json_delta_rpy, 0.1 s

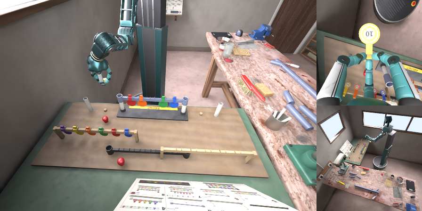R 519 73 151, -5 -8 -100, -24 97 -6, 9, tips 0 -15 153, 13 8 152, -7 4 149. Base. Camera 934 642 612, -62 -34 -71, -49 87 1

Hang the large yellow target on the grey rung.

{"arm": {"position": {"x": -3.1, "y": 20.6, "z": 0.2}, "rotation": {"roll": 2.7, "pitch": -5.2, "yaw": -0.5}, "grip": 0.00}}
